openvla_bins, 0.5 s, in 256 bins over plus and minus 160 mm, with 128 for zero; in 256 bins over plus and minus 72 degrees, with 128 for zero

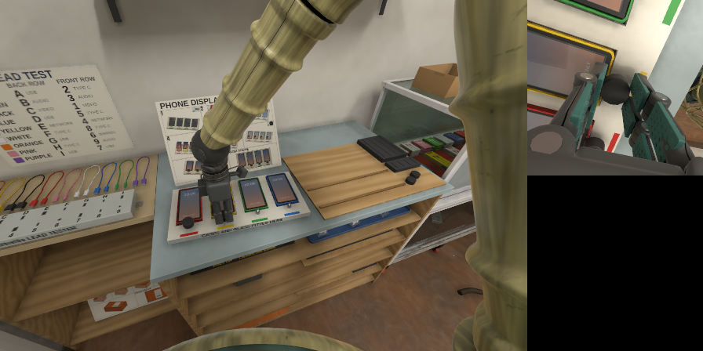R -120 110 626, 0 76 64, 26 62 -74, 30. Base. Camera 1391, 0 -76 -65

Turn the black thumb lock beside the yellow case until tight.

128 128 128 128 127 127 94 128 128 128
